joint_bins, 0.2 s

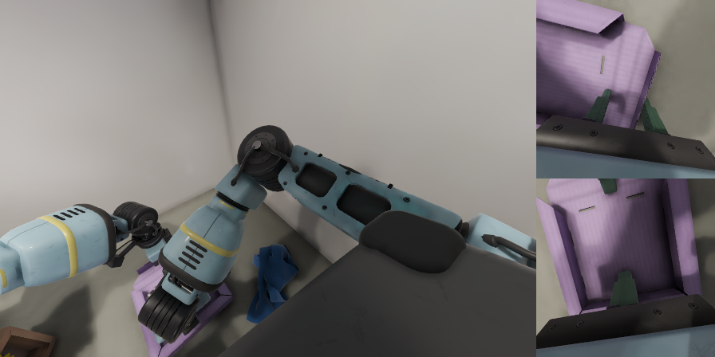R joints 113 -5 -125 104 64 -60 111, 376 55 16, 30 5 -95, 18 -98 0, 0. L joints 108 10 -120 67 -77 63 -26, 546 78 16, -4 0 -100, 99 17 -4, 50. Torso joints 456. Base. Camera 151 -47 582, 64 -41 -65, -55 -84 0

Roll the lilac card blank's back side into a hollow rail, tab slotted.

128 128 128 128 128 128 128 0 129 129 127 133 127 127 132 116 128 128 128 128
